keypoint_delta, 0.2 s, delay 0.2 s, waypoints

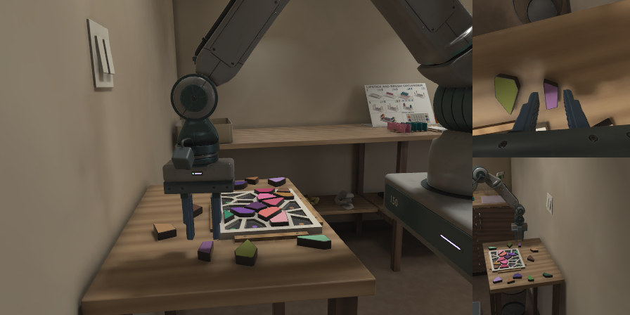R -63 238 562, 1 100 0, -100 1 5, 33. Base. Camera 288, -1 20 98, 100 3 0

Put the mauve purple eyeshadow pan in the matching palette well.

R500528500500500500500500500 B500500500
